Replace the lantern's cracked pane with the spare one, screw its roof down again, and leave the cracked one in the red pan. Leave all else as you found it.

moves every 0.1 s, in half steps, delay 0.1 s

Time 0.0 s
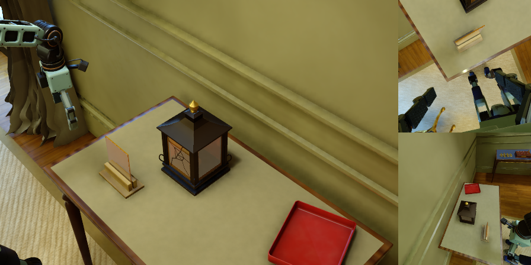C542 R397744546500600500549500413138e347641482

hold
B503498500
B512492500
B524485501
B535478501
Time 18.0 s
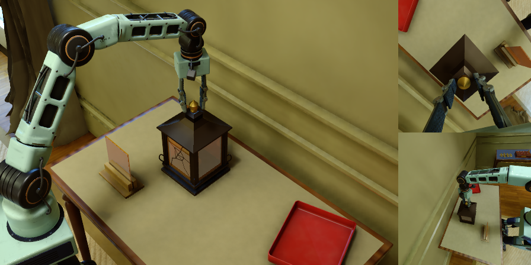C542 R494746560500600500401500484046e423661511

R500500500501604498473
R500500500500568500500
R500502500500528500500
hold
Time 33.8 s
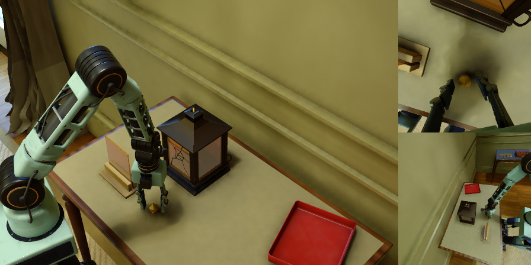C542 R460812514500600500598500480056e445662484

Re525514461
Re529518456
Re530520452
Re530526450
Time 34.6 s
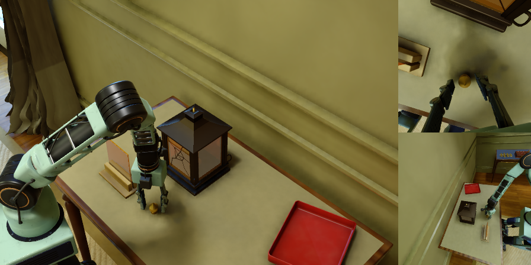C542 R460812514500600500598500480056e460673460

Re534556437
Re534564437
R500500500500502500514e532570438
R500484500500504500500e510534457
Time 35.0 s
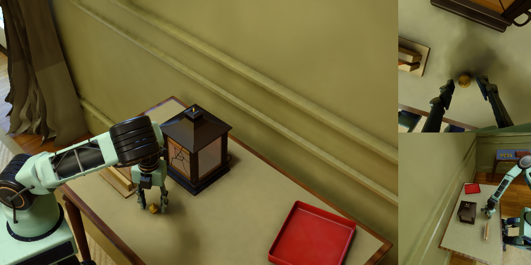C542 R460812514500600500598500480056e465683450

R500460500502506499500
R499444502507512496500
R499440502510518492500
R501438502513524491500
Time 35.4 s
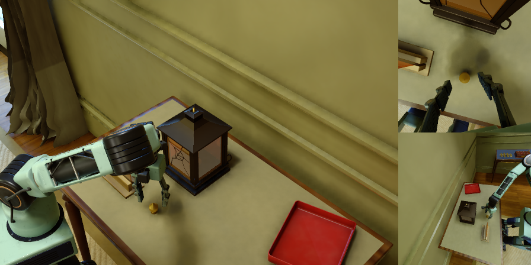C542 R461803514503600503596499473070e463683442

R501438502515528492500e447448465
R501438504517530490500e443452466
R502436507518530488500e437448472
R503432511516528486500e431446479
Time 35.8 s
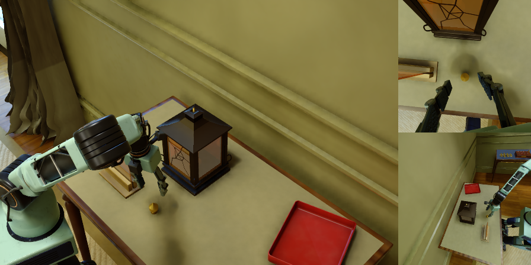C542 R461790515512598513588496453070e452671435

R505432514516528486500e430448485
R508428517519526484500e425450488
R509424521519524483500e427456488
R513420528520522481500
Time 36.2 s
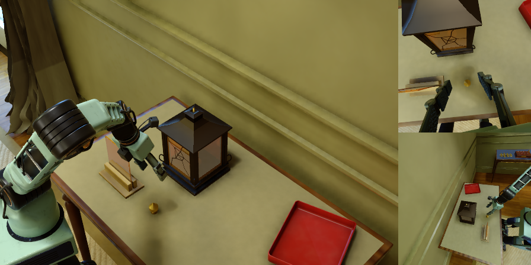C542 R462774518527594522576493435070e436659432

R517418536520518481500
R525420546522514479500
R532420557525510476500
R540432567527504476500
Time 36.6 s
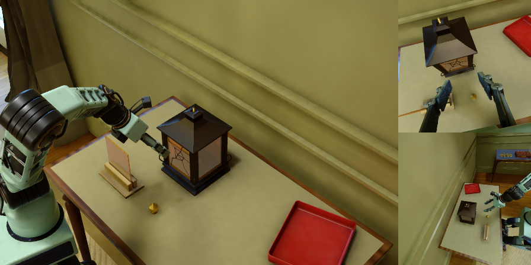C542 R466757526545584531566493425070e422652431

R550444574527498478500
R556460574526494480500e515492535
R561472573526492480500e549512524
R551484557521492485500e569528506
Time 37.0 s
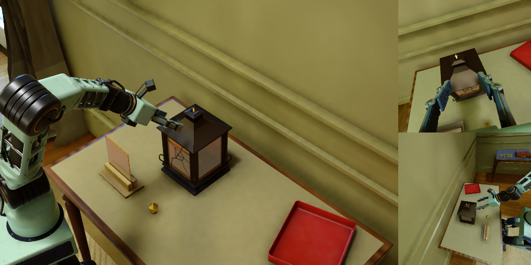C542 R477746542556568547566498425070e420649438

R536492537515494490500e564534493
R519496520510496494500e544526491
R508500508e520514495
Re507506498
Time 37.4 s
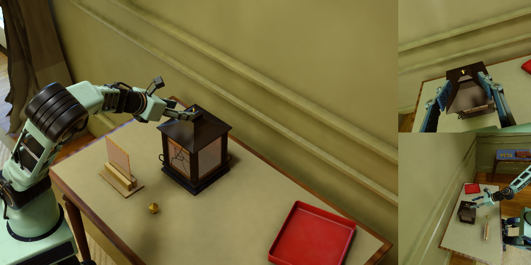C542 R484744550558560555569501427070e431654438

hold
hold
hold
R505506504
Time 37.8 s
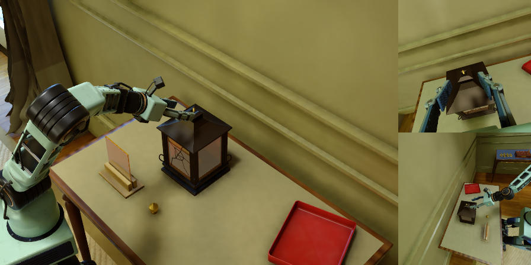C542 R484744550558560556569501428070e432655438

R512512510
R520520518501500498500
R525528523
R527532528
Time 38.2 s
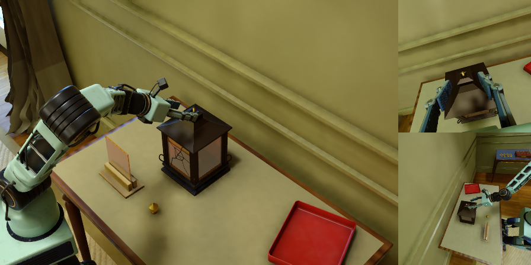C542 R486748552558559556569500428070e437657440

R529534529
R525530523498500499500
R518522517e525516521
R511512511e515510512
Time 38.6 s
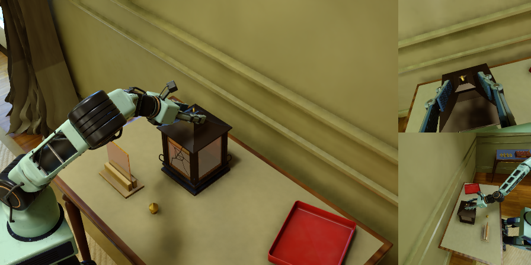C542 R493755559558559555569500428070e450665447

R505506505e507506504
Re502502501
hold
R500500500500498500460
hold
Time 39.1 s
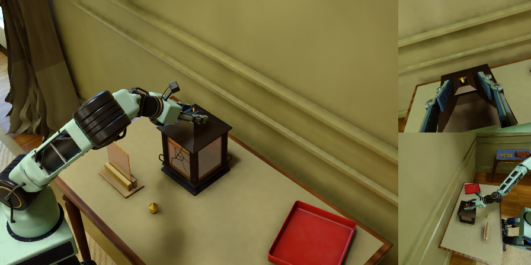C542 R493755559558559555569500428069e451666447

hold
hold
hold
hold
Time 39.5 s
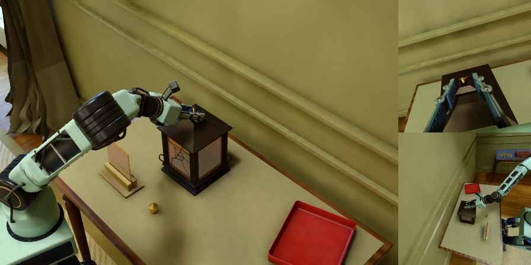C542 R493755559558559556570500428040e451666447

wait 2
R502496501
R502486501
R502464501
R500442500
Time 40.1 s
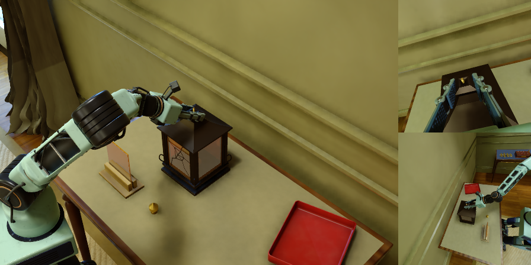C542 R494755559557560556570500428040e449665447

R499424498
R499412498e412438505
R501406496e397436511
R504404493e388444515
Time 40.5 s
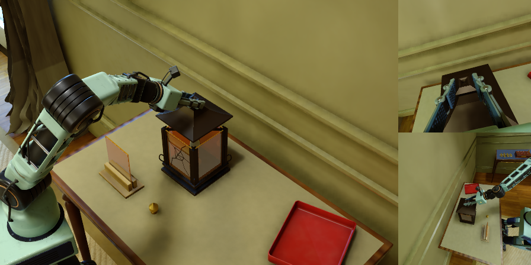C542 R494740559557560556570500428040e434653447

R511406482501496496500e423472485
R517408469501492496500e491514429
R531414446502492499500e538550384
R539430428504490499500e549570375
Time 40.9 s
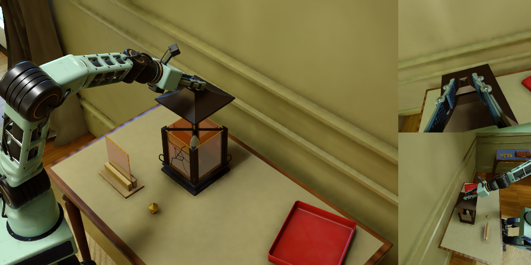C542 R495721556556560557572499430040e420648442

R544462417504490499500e541574387
R547498413502494499500e527570408
R546532417e517564424
R540558424500498500500e508552440
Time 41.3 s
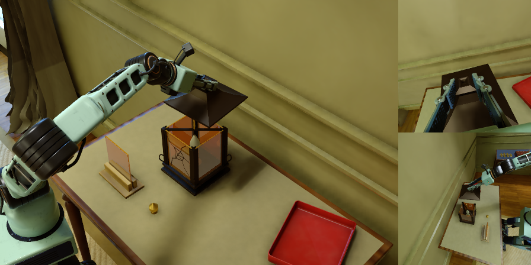C542 R506714537552559561576500435040e430666414

R533576432500500500500e502538457
R529586440500504500500e497522474
R524592451500508500500e494500498
R522598456498510501500e505502504
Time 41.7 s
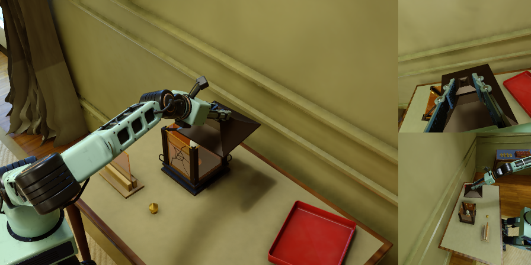C542 R512729524553559562576500435040e430671408

R517602459498512501500e528532489
R514604462498514501500e550580462
R513606466499518502500e558614454
R514608473501520502500e556628462
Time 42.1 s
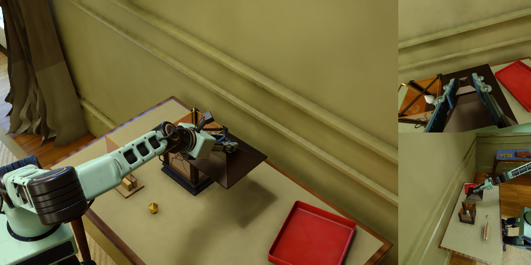C542 R517751515558559556570499429040e436680404

R512604478502522501500e550624476
R508606479500524500500e546622490
R507608483499524502500
R506606487499524502500
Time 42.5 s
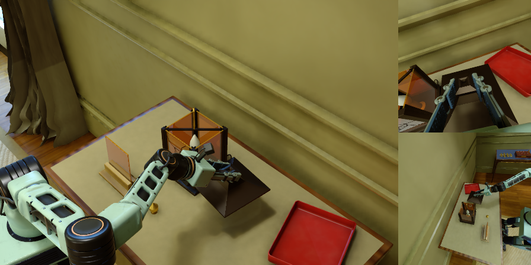C542 R520778510568559545555499417040e450715398

R503600490499522502500
R500590494499516502500
R499568496500510500500
R499548498
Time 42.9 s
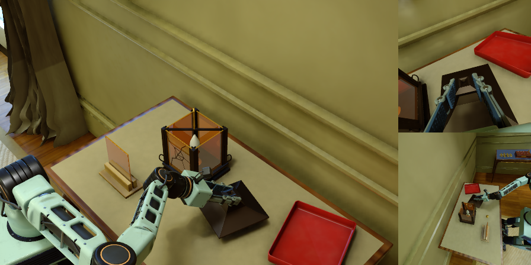C542 R521797508572559535544500410040e454732400

R496526499
R499510498
R499510498
hold
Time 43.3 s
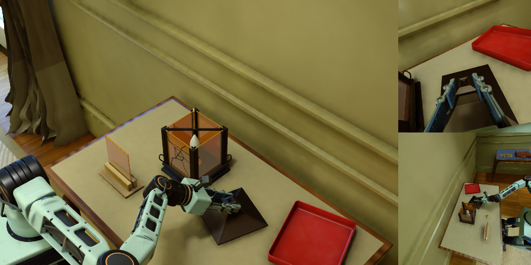C542 R521803508574558534542500409040e454739401

hold
R500498500500500500500
hold
hold
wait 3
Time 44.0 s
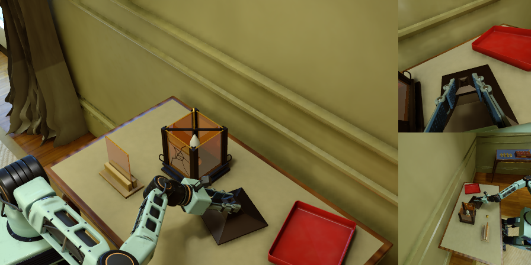C542 R521803508574558534542500409040e454739401

hold
hold
R500500500500500500516
hold
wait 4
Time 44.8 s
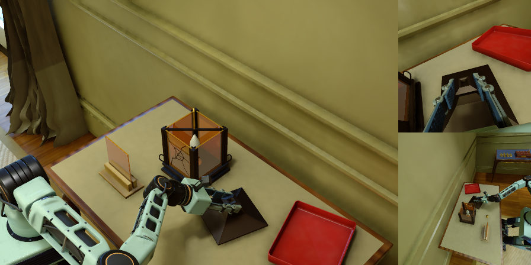C542 R522803508574558535542500409051e454739401

R498500499500500500511
R491500495499500502500
R482496491
R469480485497500503500
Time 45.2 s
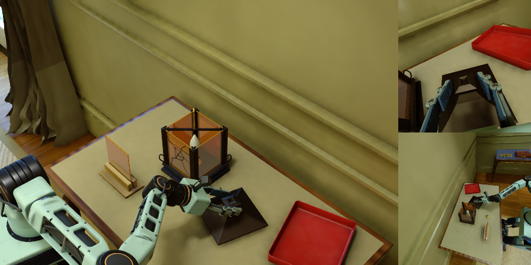C542 R520803507573559534542500409066e453738401

R459464483499500504466
R459452484502500509500
R461446489502498517500
R465440499501496527500
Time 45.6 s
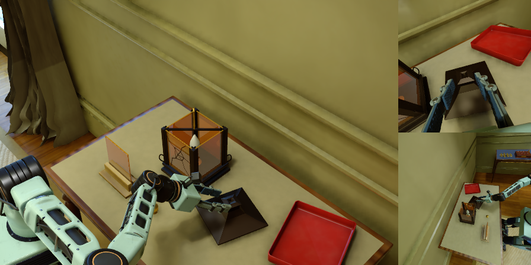C542 R512794504570562534542502409048e450731396

R467436507501498534500
R470432517498500537500
R470430525496500536500
R471430531494504536500e507408550
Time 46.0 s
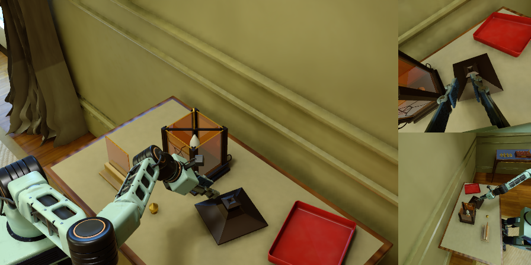C542 R505781505553578534541511410032e447706398

R471432536492508535500e518432557
R472436540491514533500e526444565
R472440542490518530500e530452571
R473446544491522526500e529458574
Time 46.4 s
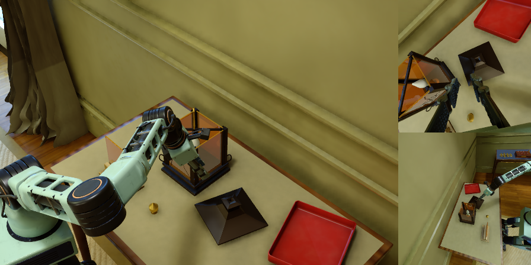C542 R498767512534591525530514406032e450690410

R476454543491526525500
R478460544492530523500
R478464542493530519500
R481470540493530517500
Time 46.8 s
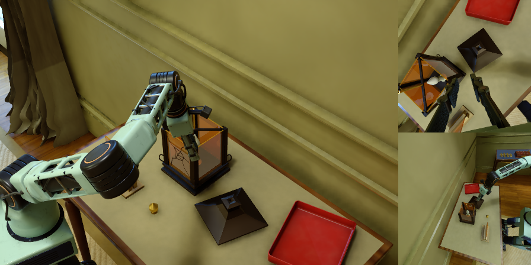C542 R493757522521597513508511401032e455681426

R481476538494532515500e515482564
R481480540494534513500e514486564
R481484540497534512500e510486561
R483488541497534512500e507490556
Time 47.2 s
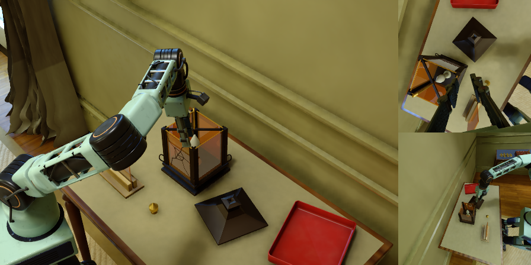C542 R489752530513599504482506402032e458676441

R485494539497534512500e508494554
R484500541499534510500e507498550
R483504539500536508500e508500548
R484512537500536508500
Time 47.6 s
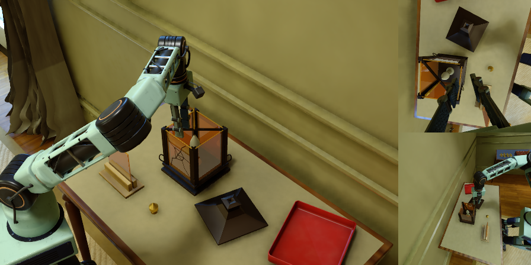C542 R485751539505600500457502410032e460675453

R486518536500536506500
R489524532500534506500
R491526525501530504500
R493524517501522502500
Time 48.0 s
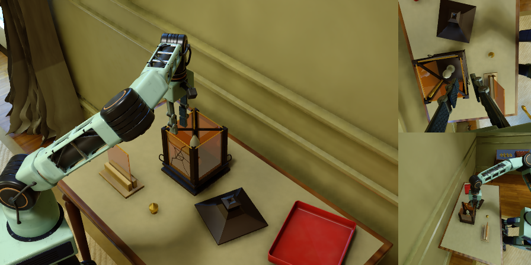C542 R482756547499600499432499426032e461675463

R495516509500514500500e506508508
R499508504500508500500e506508502
Re502502499
hold
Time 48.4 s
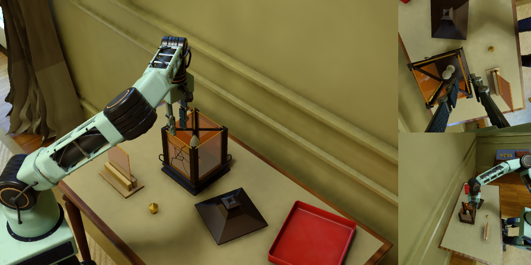C542 R482758548499600499427499432032e462676464

hold
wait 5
R501508498
R501516498
R500528500500498500500
